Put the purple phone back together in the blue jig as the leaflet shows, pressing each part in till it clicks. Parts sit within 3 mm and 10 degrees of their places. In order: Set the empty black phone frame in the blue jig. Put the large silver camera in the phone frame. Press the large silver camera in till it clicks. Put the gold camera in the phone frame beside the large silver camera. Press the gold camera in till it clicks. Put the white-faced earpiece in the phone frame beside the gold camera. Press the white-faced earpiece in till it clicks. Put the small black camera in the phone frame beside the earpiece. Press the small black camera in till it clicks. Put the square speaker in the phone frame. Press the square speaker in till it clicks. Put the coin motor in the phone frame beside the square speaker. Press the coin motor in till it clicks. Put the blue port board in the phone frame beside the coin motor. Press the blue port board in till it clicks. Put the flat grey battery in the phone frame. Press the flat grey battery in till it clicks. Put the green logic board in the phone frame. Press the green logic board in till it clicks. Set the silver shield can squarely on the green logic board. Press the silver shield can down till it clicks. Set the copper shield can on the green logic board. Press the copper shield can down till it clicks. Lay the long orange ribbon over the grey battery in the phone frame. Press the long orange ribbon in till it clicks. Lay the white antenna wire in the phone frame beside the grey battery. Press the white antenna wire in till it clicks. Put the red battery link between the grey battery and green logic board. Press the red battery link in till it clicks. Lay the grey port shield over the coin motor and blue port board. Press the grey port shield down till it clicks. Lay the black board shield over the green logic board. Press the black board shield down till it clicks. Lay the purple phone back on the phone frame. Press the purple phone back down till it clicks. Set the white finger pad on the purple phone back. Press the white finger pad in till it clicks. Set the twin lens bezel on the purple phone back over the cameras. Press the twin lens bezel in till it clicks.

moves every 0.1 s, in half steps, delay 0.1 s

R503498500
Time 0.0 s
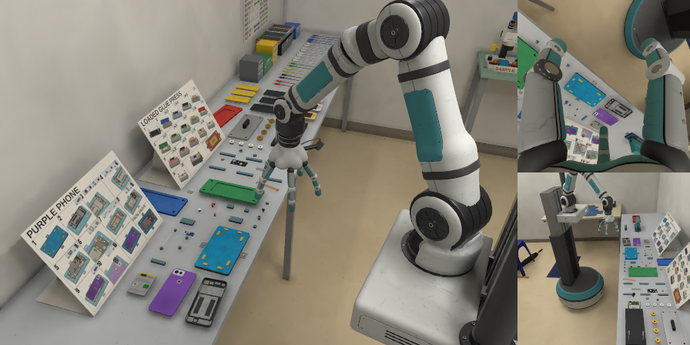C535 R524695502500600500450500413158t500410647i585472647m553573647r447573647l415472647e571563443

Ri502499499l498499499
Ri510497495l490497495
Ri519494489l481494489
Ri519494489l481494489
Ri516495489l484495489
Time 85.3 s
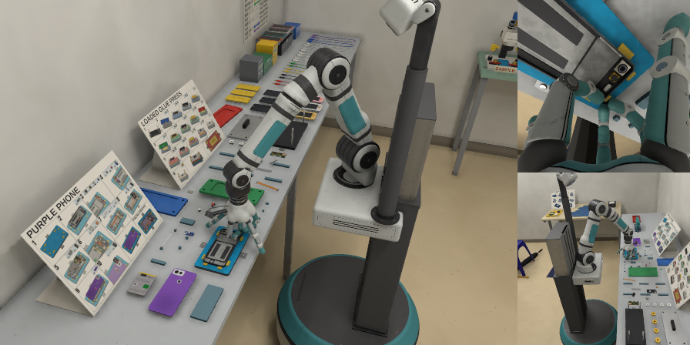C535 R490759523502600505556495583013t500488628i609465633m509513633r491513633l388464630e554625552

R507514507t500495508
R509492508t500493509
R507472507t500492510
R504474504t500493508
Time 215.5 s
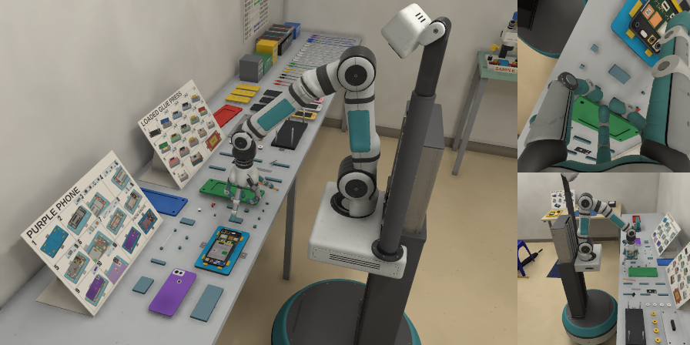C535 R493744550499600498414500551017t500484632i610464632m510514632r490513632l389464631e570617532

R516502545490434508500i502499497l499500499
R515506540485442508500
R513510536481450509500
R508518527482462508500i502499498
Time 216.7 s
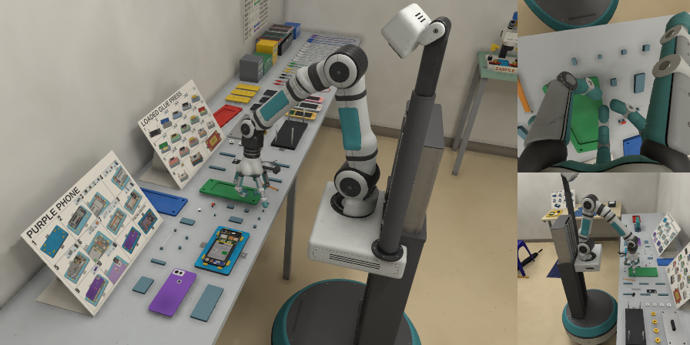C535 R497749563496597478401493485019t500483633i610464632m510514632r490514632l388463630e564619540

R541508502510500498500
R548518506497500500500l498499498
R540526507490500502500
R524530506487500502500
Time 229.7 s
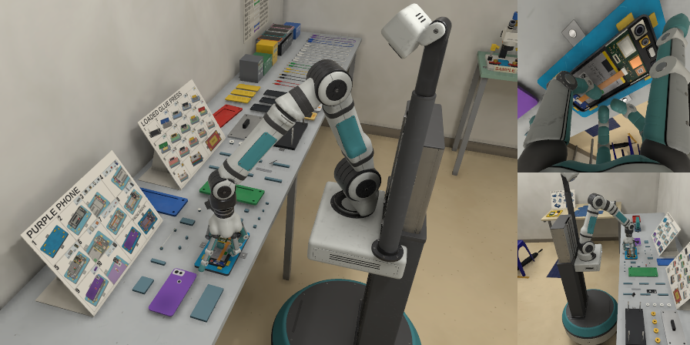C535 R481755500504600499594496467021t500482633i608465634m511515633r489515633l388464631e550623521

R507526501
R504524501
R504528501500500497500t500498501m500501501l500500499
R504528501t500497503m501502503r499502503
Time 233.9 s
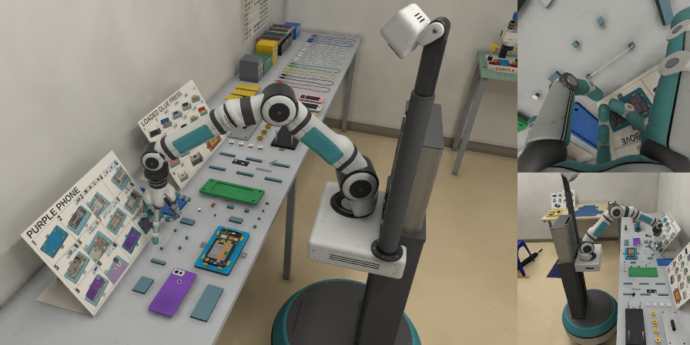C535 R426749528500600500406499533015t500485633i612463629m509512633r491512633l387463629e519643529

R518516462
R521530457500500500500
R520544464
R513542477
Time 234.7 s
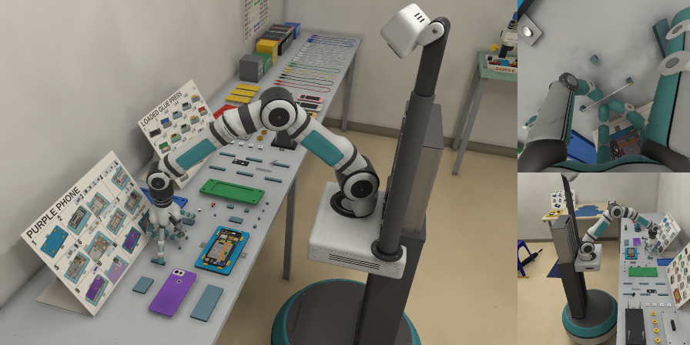C535 R430760518500600500406500533015t500485633i612463629m509512633r491512633l387463629e517644525

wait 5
Rt500504500m498497500r502497500
Rt500505500m497496500r503496500
Rt500505500m497496500r503496500
Rt500505500m497496500r503496500
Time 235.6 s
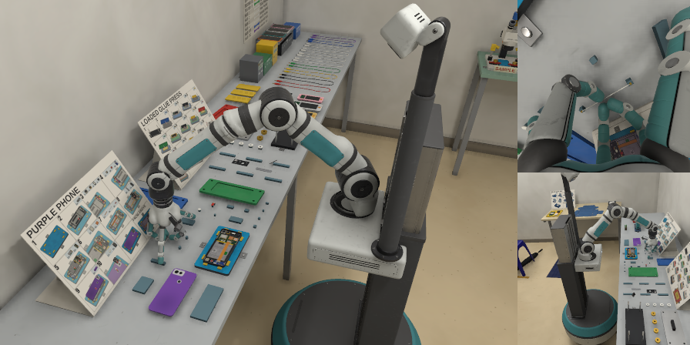C535 R430760518500600500406500533008t500488633i612463629m507510633r493510633l387463629e517644525

Rt500505500m496495500r504495500
Rt500505500m496495500r504495500
Rt500501499m497497499r503498499
Rt500502498i498501502m497498497r503498497l502501502
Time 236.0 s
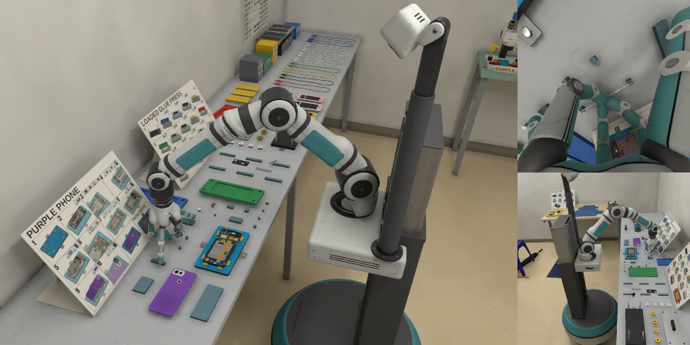C535 R430760518500600500406500533000t500493633i612463629m506506635r494506635l387463629e517644525

R503498503i496501504l504501504
Rt500503499i495502504m496498497r504498497l505502505
hold
R501492501i498501501l501500501
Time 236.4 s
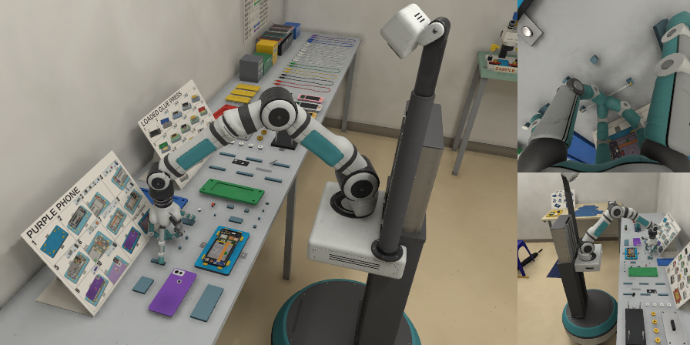C535 R430760519500600500406500533000t500494633i608465633m506506634r493506634l391465632e517644525

R501486501i498500501
R510472498
R522456493
R547450484
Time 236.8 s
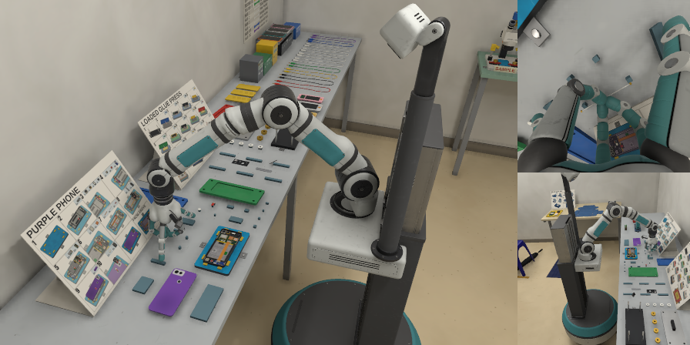C535 R431756518500600500406500533000t500494633i606465634m506506634r493506634l391464633e519642525

R577456472
R602470463
R614484458
R620494458i500501501
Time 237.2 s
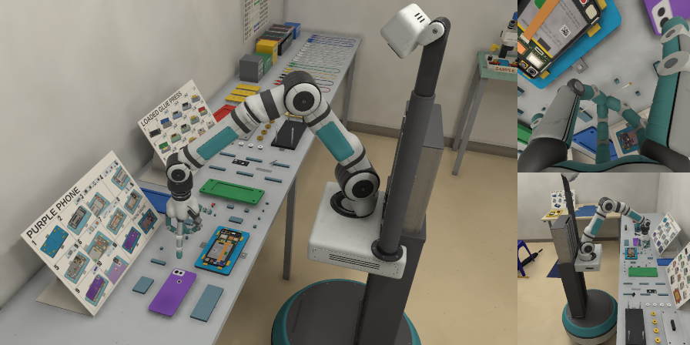C535 R449748512499600500406499533000t500494633i606465634m506506634r493506634l391464633e532632524

R620500458
R611504461
R596508466
R571516475i499500500
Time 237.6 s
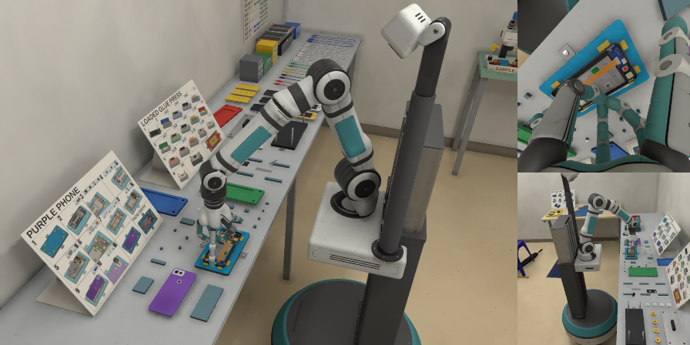C535 R474749503499600500406499533000t500494633i606466635m506506634r493506634l391464633e550623522

R543524485
R520522493
hold
hold
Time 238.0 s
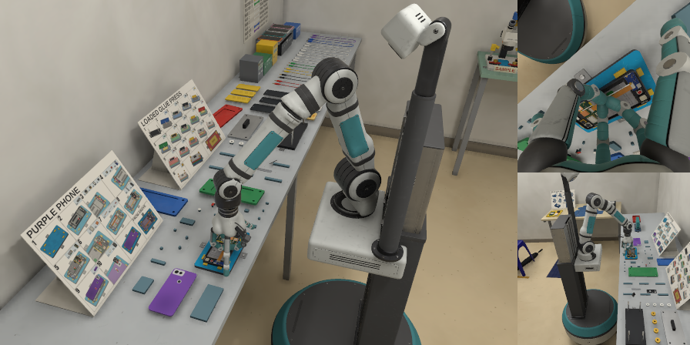C535 R482753500499600500406499533000t500494633i605466635m506506634r493506634l391464633e554621521

R501498501
hold
R501504501
R501514501
R501518501
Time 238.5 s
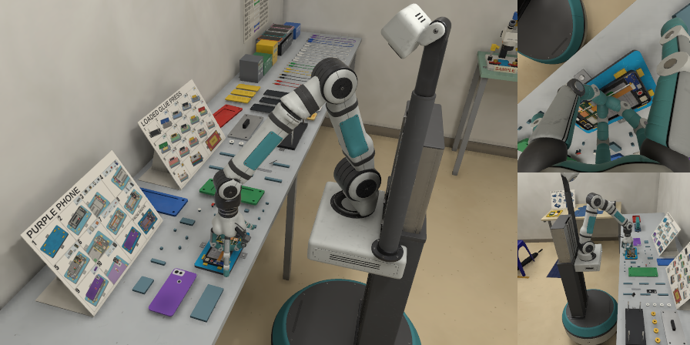C535 R482754500500600500406500533000t500494633i605466635m506506634r493506634l391464633e553621521

R501516501
R501510501
R503504503
hold
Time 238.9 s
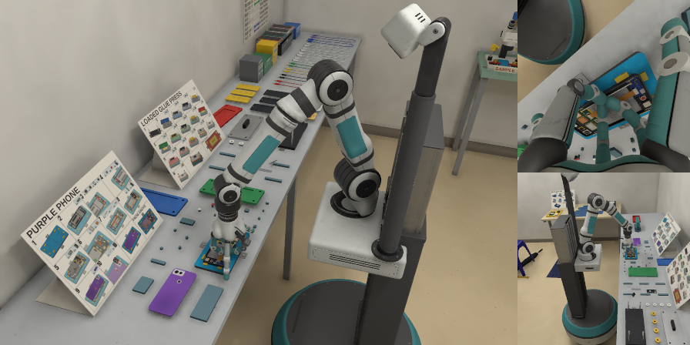C535 R482758500500600500406500533000t500494633i605466635m506506634r493506634l391464633e551622520

hold
R501500501
Rt500501500m498499499r502499499
Rt500500501m500499500r500499500
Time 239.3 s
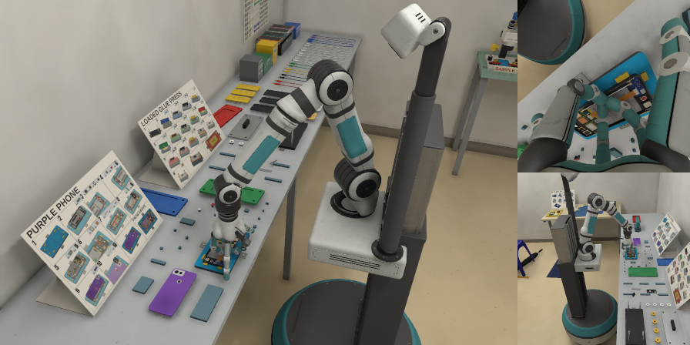C535 R482758500500600500406500533000t500494633i605466635m506506634r493506634l391464633e551622521

Rt500499500m500501500r500501500
Rm501501500r499501500
Rt500498500
Rt500498500m501502499r499501499
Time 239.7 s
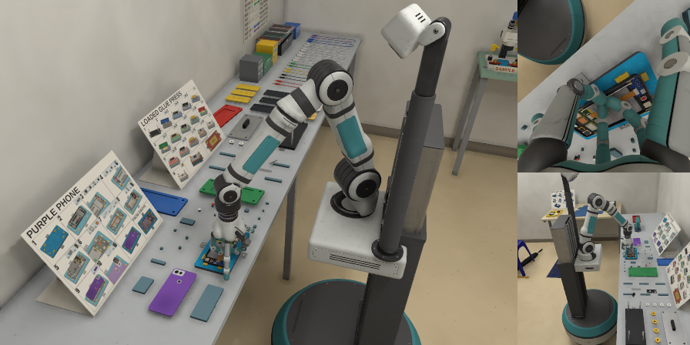C535 R482758500500600500406500533002t500493633i605466635m507507635r493507635l391464633e551622521

Rt500493500m502504499r498504499
Rt500490500i504499497m502505499r498505499l498499498
Rt500490500i506498496m501504499r499504499l497499497
hold
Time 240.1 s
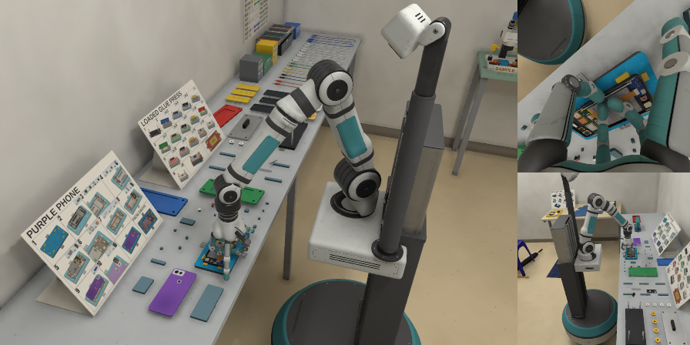C535 R482758500500600500406500533012t500486632i607466634m509511633r491510633l391464632e551622521

Rt500500501i504498497l497499497
Rt500503501i502499498l496499496
Rt500503500
hold
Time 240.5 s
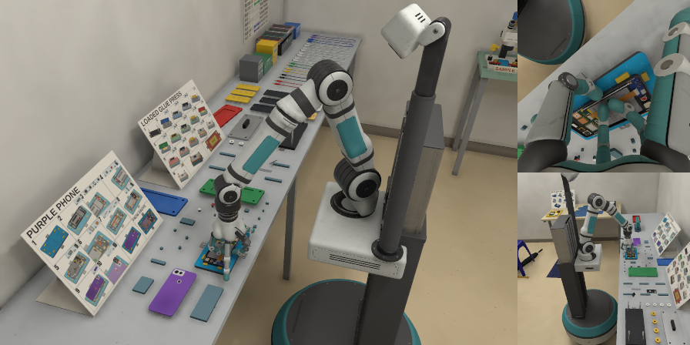C535 R482758500500600500406500533014t500484633i612464630m509512633r491511633l390464632e551622521

Ri502499498
hold
hold
R506498500i501500499
R507496498
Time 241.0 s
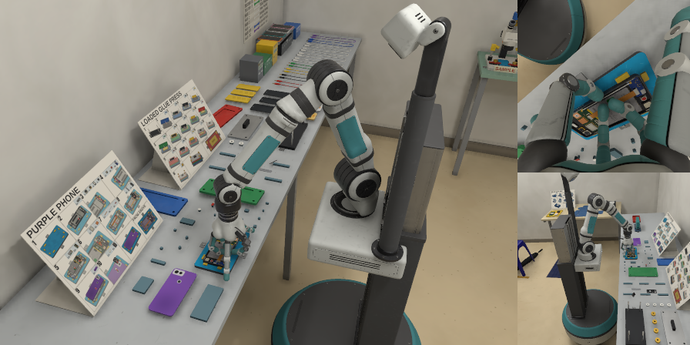C535 R482758500500600500406500533014t500485632i613463629m509512633r491511633l390464632e551622520

R507496498
R508498500
R508498500505500510500
R506500500508500521500
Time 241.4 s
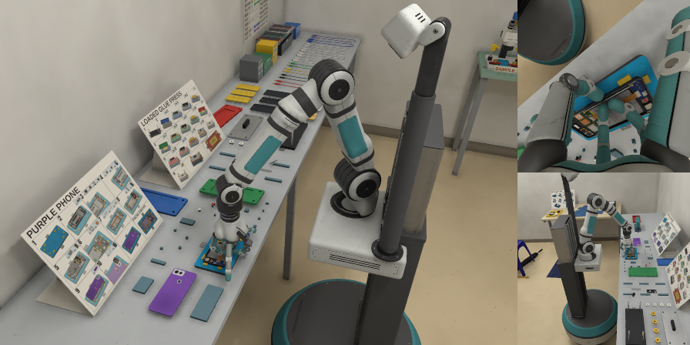C535 R483758500499600501406499533014t500485632i613463629m509512633r491511633l390464632e552622521

R504500501508500527500
R503500500508500527500
R503502500507500520500
R501504499503500511500
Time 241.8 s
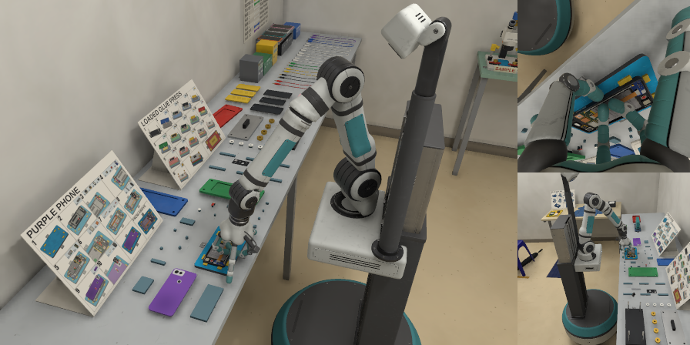C535 R483758499481598507408479532014t500485632i613463629m509512633r491511633l390464632e558620520

R501512501
R501518501r501501500
R501522501m500500501
R503528503
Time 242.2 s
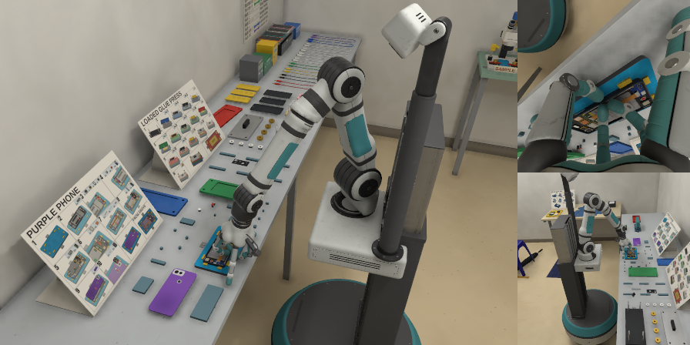C535 R483759499477597508408476532012t500486631i613463629m508511630r491510630l390464632e558620520

Rt500499502r501502503
R503522503t500498503m501501504r501503504
R502510504t500497504m501501505r501503505
R502496504m501502506r501503506
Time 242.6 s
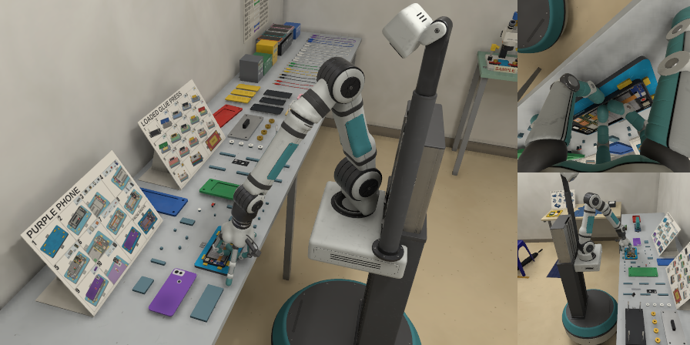C535 R483760499477597507408476532011t500487630i613463629m508511630r491510630l390464632e557620519

R500488506t500497504r501504506
R499486504m501502505
Rt500500499m501501501r500502501
Rt500501498m500499498r500499498
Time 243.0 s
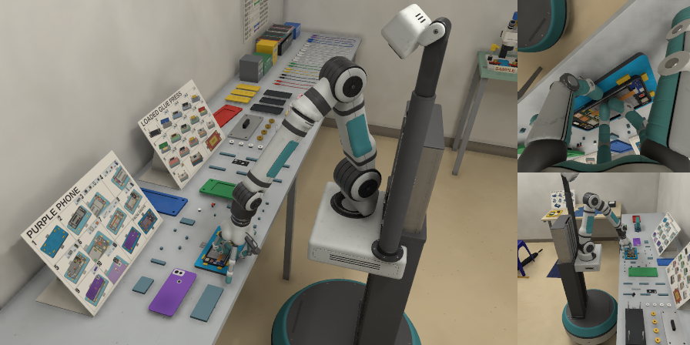C535 R483757500478597508408476532016t500484635i613463629m509513636r492514636l390464632e559620520

Rr499498497
hold
R500494503t500499500m500501499r499500499
R496478513498500493500t500496500m502503499r498503500
R493464529495500485500r498503500
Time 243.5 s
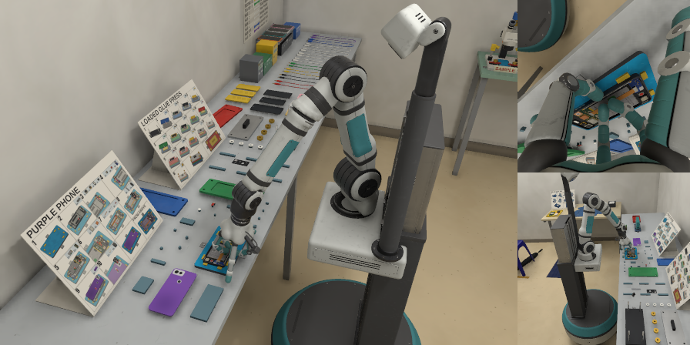C535 R483756500479597508408477532014t500485633i613463629m509512633r491512633l390464632e559620521

R484460559492500476500
R476464589489500471500
R471478612490500478500
R469488623495500487500
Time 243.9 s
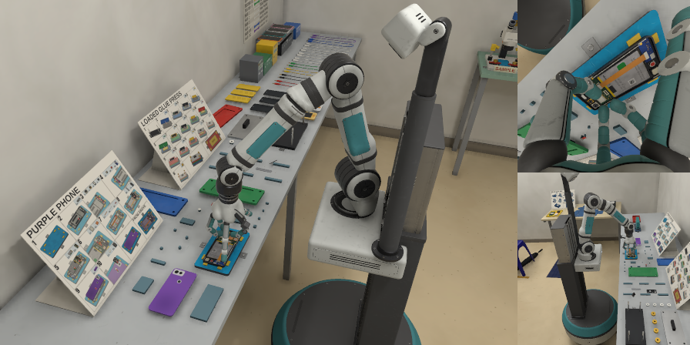C535 R479749515496600501406496533020t500481633i613463629m510514632r490515633l390464631e558620525

R471496627
R471498627501500499500
R471500627
R469502626
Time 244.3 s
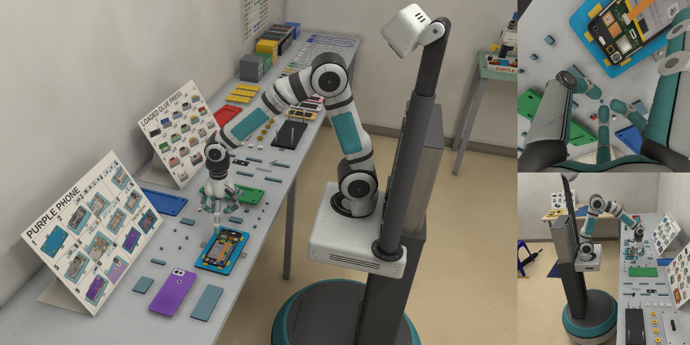C535 R472748542500600499406501533021t500481633i613463629m510515632r489515633l390464631e552622532

R474508614
R479516594
R486524563
R493528534
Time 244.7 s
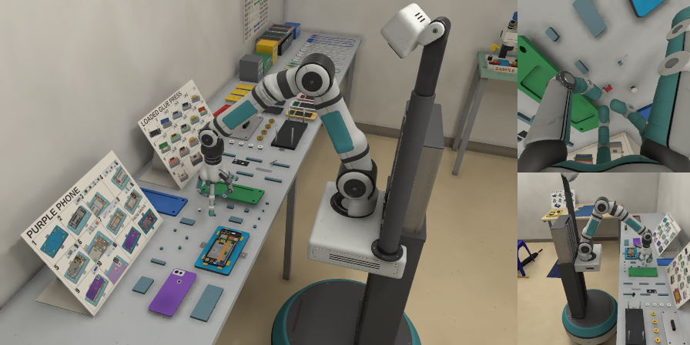C535 R466751564500600499406501533021t500481633i613463629m510515632r489515633l390464631e544626541

R498518514
hold
hold
hold
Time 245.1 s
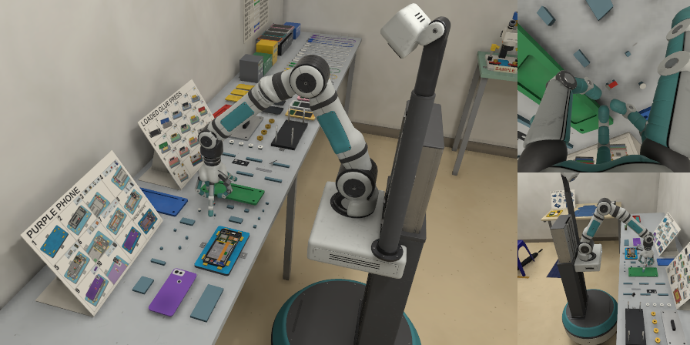C535 R465754567500600500406500533021t500481633i613463629m510515632r489515633l390464631e541628543

hold
R500512494
R497524489
R497526489
R500522494
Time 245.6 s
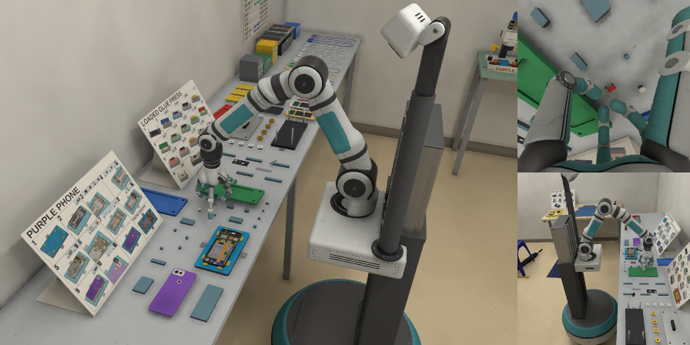C535 R464757566500600500406500533021t500481633i613463629m510515632r489515633l390464631e539628543

R501514499
hold
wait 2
Rt500504500m498497500r502497500l498499498
Rt500505500m497496500r503496500
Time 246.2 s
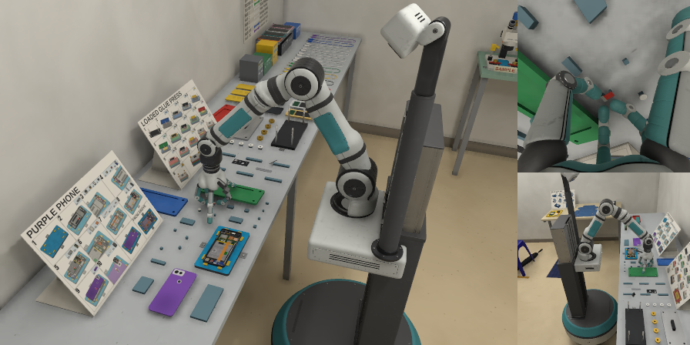C535 R464760565500600500406500533021t500481633i613463629m510515632r489515633l390464631e537630543

Rt500505500r503496500
Rt500505500m497496500r503496500
Rt500502499i498501502m499499499r501498499l499500499
Rt500501500i499500500m500499500r501499500l498500498
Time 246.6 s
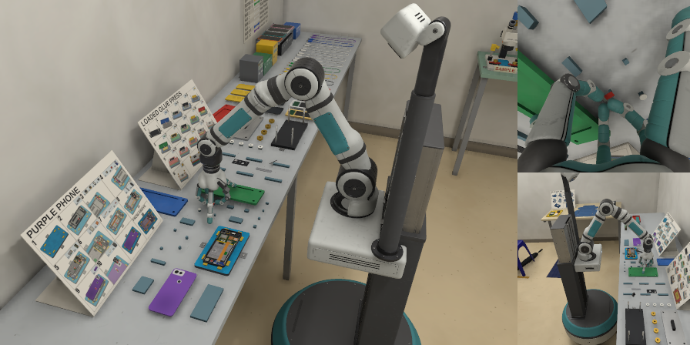C535 R464760565500600500406500533011t500487633i613463629m508511633r492511633l389464631e537630543

Rt500501499m499499499r501499499
Rt500502499i497501502r501498499l499500499
Rt500501500i502500499m500501500r501500500l497499497
Rt500501499i500500501m499499499r501499499l498499498
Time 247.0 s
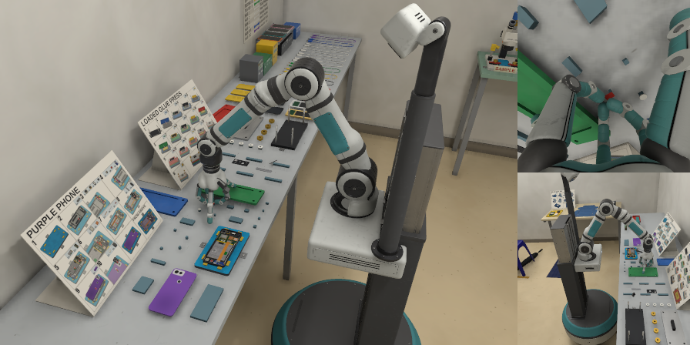C535 R464760565500600500406500533008t500489632i611464630m507510632r493509633l390465632e537630543

Ri498501502l499500499
Ri495501504l501500500
Rt500501500l501500501
R503494500i495501504
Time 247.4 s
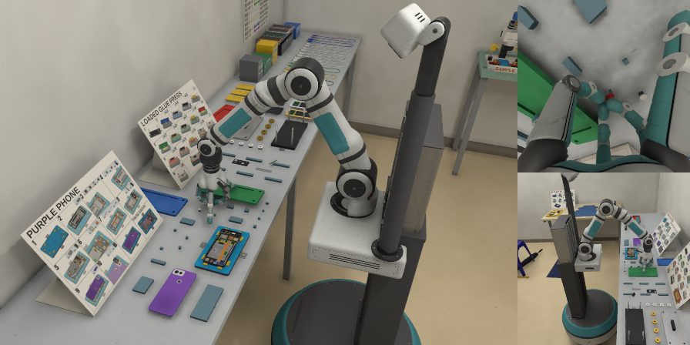C535 R464760565500600500406500533007t500489632i609465632m507510632r493509632l392465634e537630543

R503486500
R503474494i496502503l499500499
R505458483t500501499
R511454458
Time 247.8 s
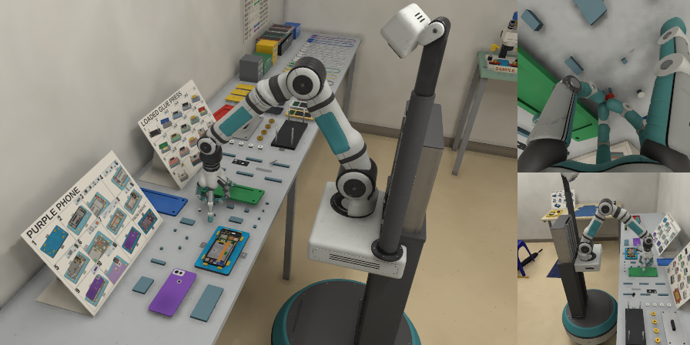C535 R464757565500600500406500533007t500489632i605466636m507510632r493509632l392465634e539628542

R518460427m499499500l501500501
R522474401l502501502
R527486387
R528496383m499499499l500500499
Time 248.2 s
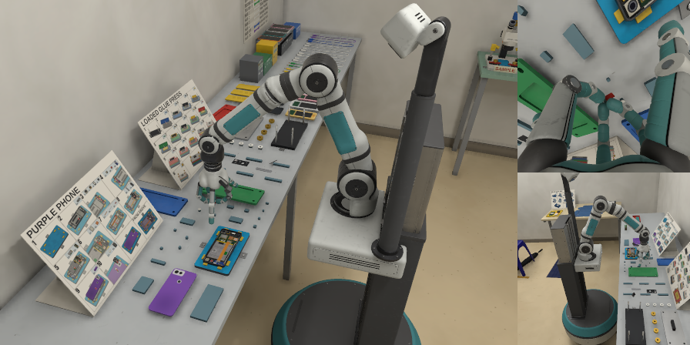C535 R467749550500600501406500533007t500489632i603467637m507510632r493509632l393465634e547624536

R528500383
R526504391
R524508408
R517516434
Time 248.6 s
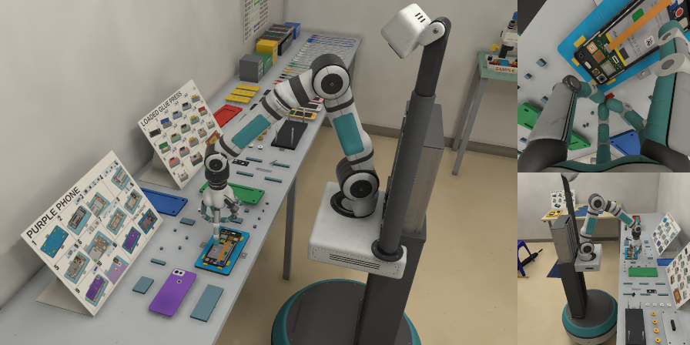C535 R473749525500600501406500533007t500489632i603467637m507510632r493509632l396466637e552622528

R510524463
R506522484
R504510496
hold
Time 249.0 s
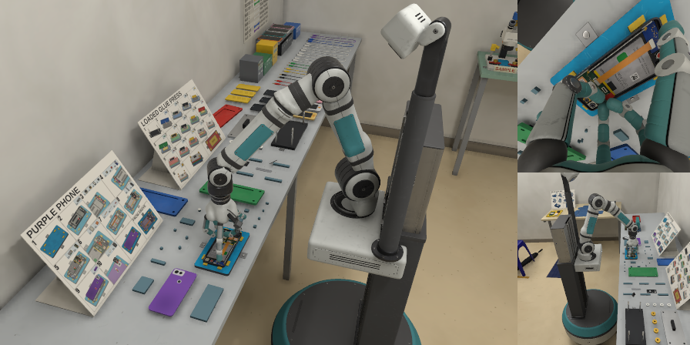C535 R476754515500600501406500533007t500489632i603467637m507510632r493509632l397467638e550622525

hold
R501508501500496500500
R500518500500492500500
R501520499
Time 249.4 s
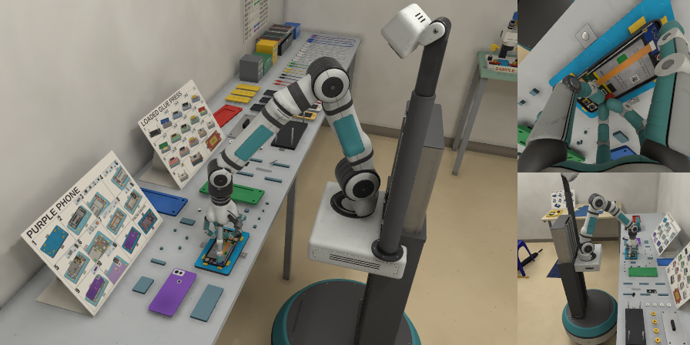C535 R476755514500600500405500532007t500489632i603467637m507510632r493509632l397467638e550622525

R503514500
hold
R501504501
hold
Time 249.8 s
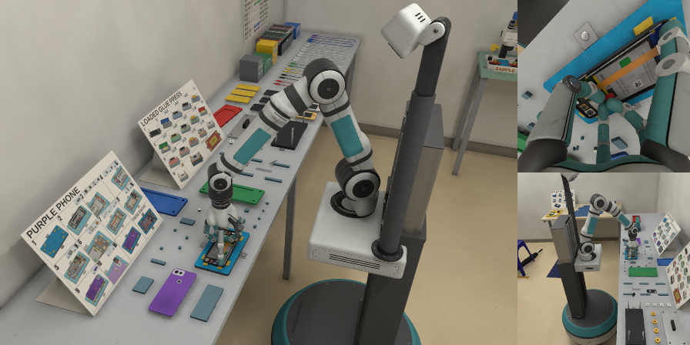C535 R476758514500600499405500530007t500489632i604467636m507509632r493509632l397467638e547623525

hold
R501498501500500500500
hold
hold
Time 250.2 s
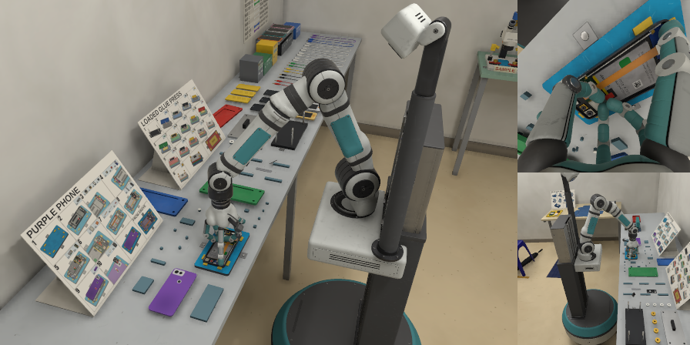C535 R476758514500600498404501530007t500489632i603466637m507509632r493509632l397467638e547623525

hold
R501498501500500500500
hold
hold
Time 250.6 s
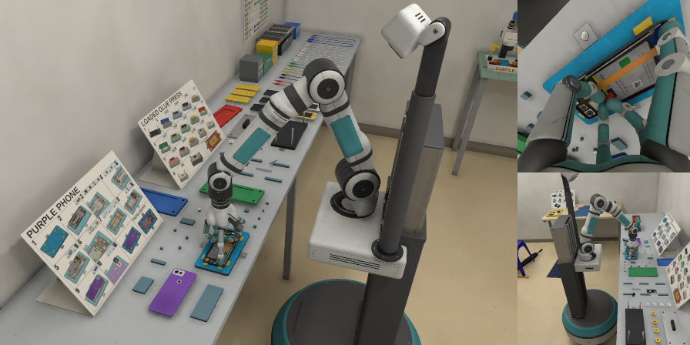C535 R476758514500600498404501530007t500489632i603467637m507509632r493509632l397467638e547623525

hold
Rl496499497
R501500501l498499498
R501502501504500501500t500499500m500501500r500501500l500499500
Rl501500501
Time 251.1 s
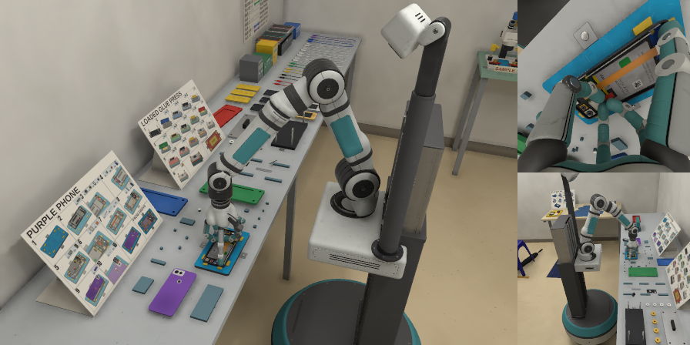C535 R476758514500600498404501530007t500489632i603467637m507509632r493509632l395466636e547623525

Rt500499500m501501500r499501500l503501502
R503502500t500499500m501501500r499501500l501501501
Rt500498500m502502500r499502500
Rt500496500m502503500r498503500
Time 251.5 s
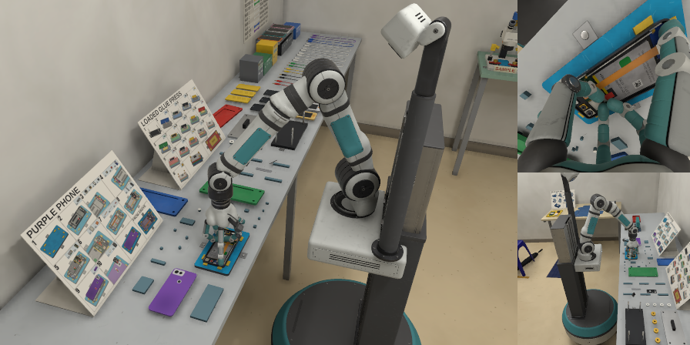C535 R476758514500600499404500529009t500488632i604466636m508510632r492510632l399467639e547623525

hold
hold
hold
Ri499501501
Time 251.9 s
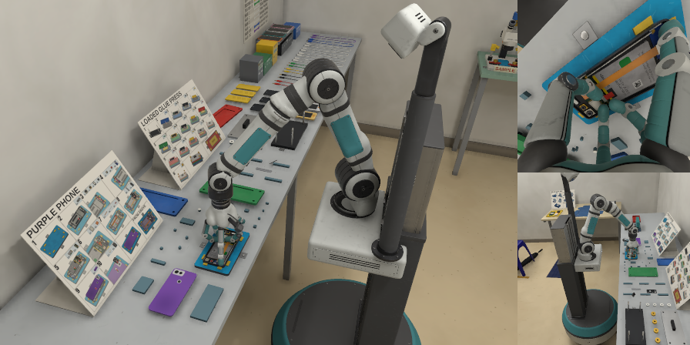C535 R476758514500600499404500529017t500484632i603466637m510513632r490513632l397467638e547623525

hold
R501500501
hold
R501498501
R501494501
R501488501
R503484500i500501500
R503486500i504499497l496499497
